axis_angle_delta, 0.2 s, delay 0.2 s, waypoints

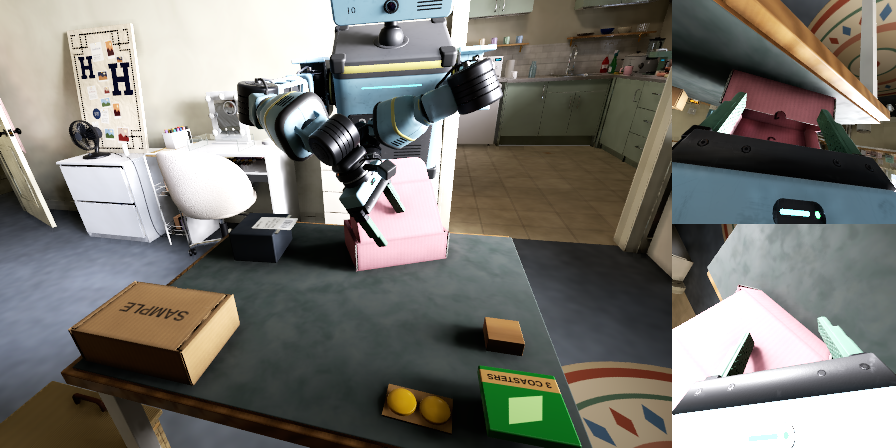R 584 -20 117, -13 49 -86, 85 -40 -35, 90. L 391 -42 80, 68 16 -71, -27 96 -5, 100. Base. Camera 1214 -50 419, -90 -12 -43, -10 99 -6

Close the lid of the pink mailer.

right position: 0.0 0.0 0.0; rotation: -0.56 -0.78 -0.29 0.2; gripper: 9.0
left position: 2.0 0.6 -3.4; rotation: 0.69 -0.72 -0.02 3.3
base: 0.1 0.0 0.0
